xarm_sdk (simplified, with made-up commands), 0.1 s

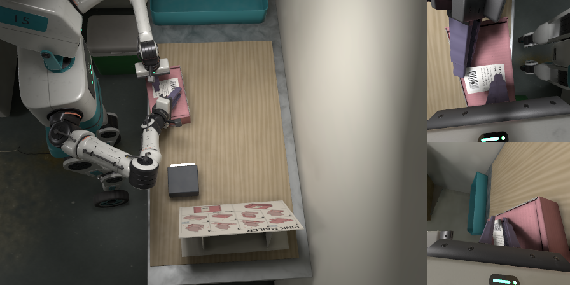R 449 -19 112, 50 74 -45, -16 -43 -89, 22. L 365 27 100, 1 -6 -100, -100 -1 -1, 0. Base. Camera 380 -797 1616, 11 33 -94, 98 -20 4
right.set_servo_cartesian([448.6, -19.4, 111.5, -116.8, -5.5, -31.3])
right.set_gripper_position(146)
left.set_servo_cartesian([365.4, 26.9, 99.8, -179.5, -3.6, -89.7])
left.set_gripper_position(0)
base.move(0.0, 0.0, 0.0)

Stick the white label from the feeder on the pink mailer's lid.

right.set_servo_cartesian([450.2, -18.2, 113.5, -116.6, -5.5, -31.2])
left.set_servo_cartesian([364.1, 27.1, 88.9, -180.1, -4.0, -89.9])
